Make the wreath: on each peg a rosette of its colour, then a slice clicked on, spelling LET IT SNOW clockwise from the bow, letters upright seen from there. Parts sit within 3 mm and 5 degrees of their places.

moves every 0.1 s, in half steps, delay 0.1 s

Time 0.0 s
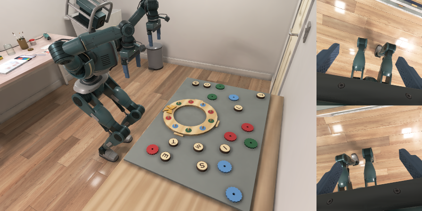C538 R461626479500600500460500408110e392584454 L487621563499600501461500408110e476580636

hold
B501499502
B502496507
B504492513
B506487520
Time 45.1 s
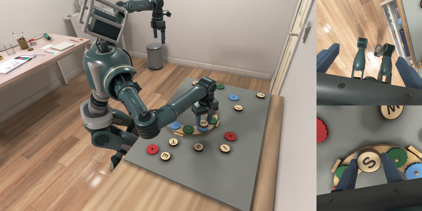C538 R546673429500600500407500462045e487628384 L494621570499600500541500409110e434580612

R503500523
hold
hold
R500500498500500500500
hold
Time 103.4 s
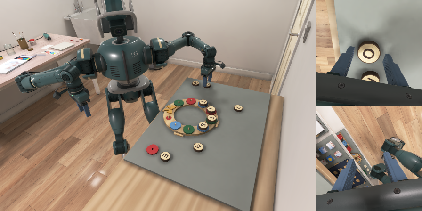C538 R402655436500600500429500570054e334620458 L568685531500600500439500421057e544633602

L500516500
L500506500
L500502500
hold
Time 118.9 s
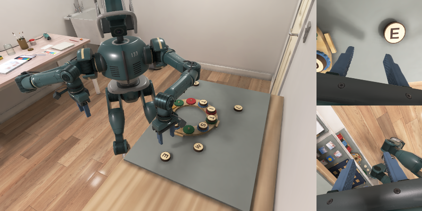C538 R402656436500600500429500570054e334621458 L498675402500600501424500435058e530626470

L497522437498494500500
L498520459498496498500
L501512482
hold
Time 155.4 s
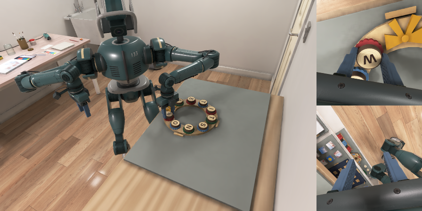C538 R402656436500600500429500570054e334620459 L503680456501600499580500560044e564624501

L500514500
L500524500
L502526502
L502520502
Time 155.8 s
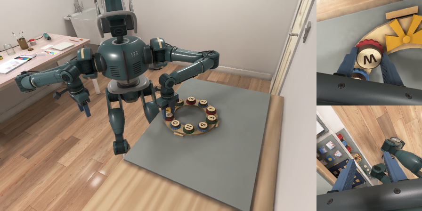C538 R402655436500600500429500570054e334620459 L503683456501600499580500560044e564625500

L502518502
L502508502
L502496502
L502494502
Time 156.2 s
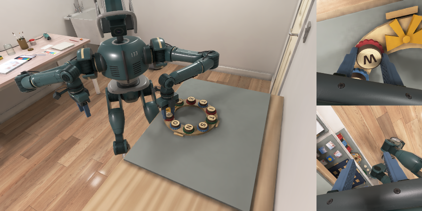C538 R402656436500600500429500570054e334620459 L503682456501600499580500560044e564625501

hold
hold
hold
L502490500
L502484500
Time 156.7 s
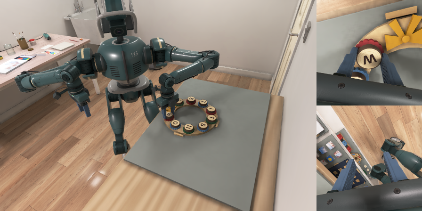C538 R402656436500600500429500570054e334620459 L503681456501600499580500560044e564625501

L500496500
L498516500
L500528500
L502532502
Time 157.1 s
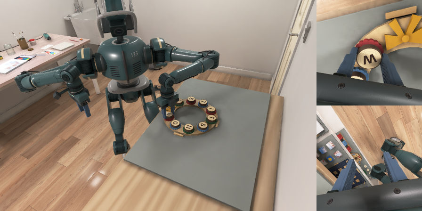C538 R402656436500600500429500570054e334620459 L503683456501600499580500560044e564626501

L502528502
L502524502
L502510502
L502496502
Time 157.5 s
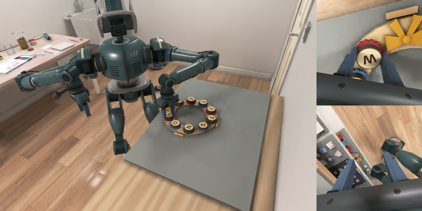C538 R402656436500600500429500570054e334620459 L503683456501600499580500560044e564626500

L502494502
hold
hold
hold
L502500500
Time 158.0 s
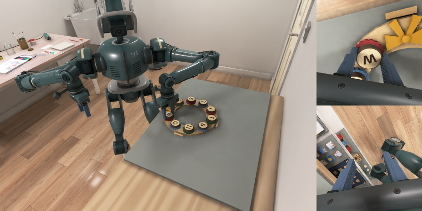C538 R402656436500600500429500570054e334620459 L503682456501600499580500560044e564626501

L502502500500500500510
L502502500500500500508
hold
hold
hold
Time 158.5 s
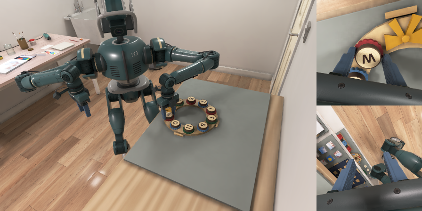C538 R402656436500600500429500570054e334620459 L503682456500600499580500560052e564626501

L498496500502500500500
L498492500
L500492500
hold
hold
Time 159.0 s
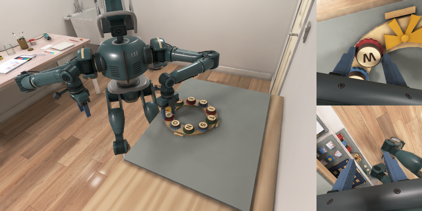C538 R402656436500600500429500570054e334620459 L503681456500600500580500560052e564625501

hold
L500502500
L500502498502500500485
hold
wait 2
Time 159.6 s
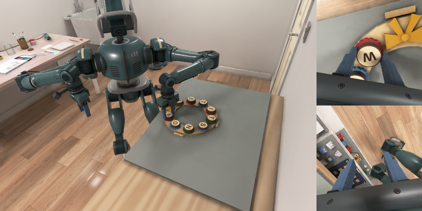C538 R402656436500600500429500570054e334620459 L503681455500600501580499560045e564625500

L500502502
L500510502
L500516502500500500490
L500516502
L500514502
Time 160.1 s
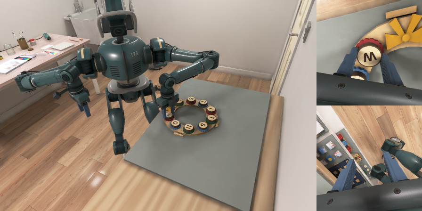C538 R402656436500600500429500570054e334620459 L503681455500600500580500560044e564626500

L500504502e502492502
L500496502e502490502
L500494502
hold
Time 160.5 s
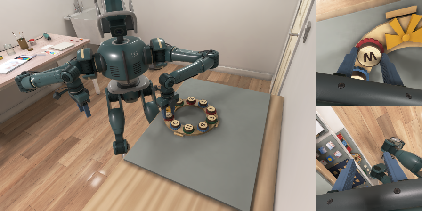C538 R402656436500600500429500570054e334620459 L503681455500600500580500560044e564624500

hold
L500494500
L500492500
hold
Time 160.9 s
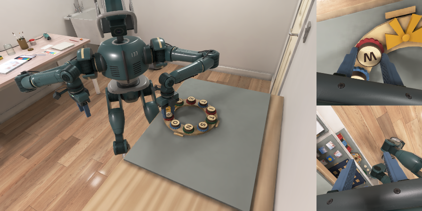C538 R402656436500600500429500570054e334620459 L503681456500600500580500560044e564624501

hold
hold
L500502500
L500506500500500500510
L500506500500500500500
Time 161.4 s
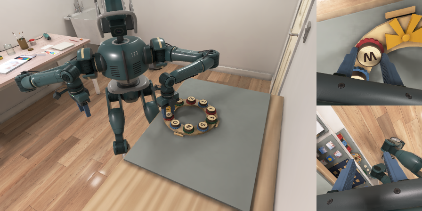C538 R402656436500600500429500570054e334620459 L503681455500600500580500560049e564625500

hold
hold
L500498502
L500480502
L502460500
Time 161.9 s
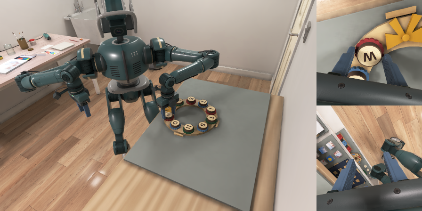C538 R402656436500600500429500570054e334620459 L503681456500600500580500560054e564624501

L508458503
L517462508
L531454512
L542440518
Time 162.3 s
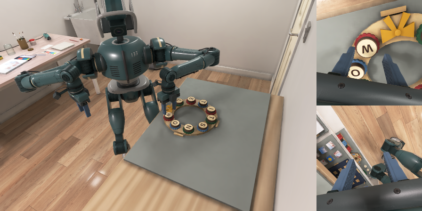C538 R402656436500600500429500570054e334620459 L506672457500600500580500560054e566621504

L546422521
L544408520
L534424517
L523452511
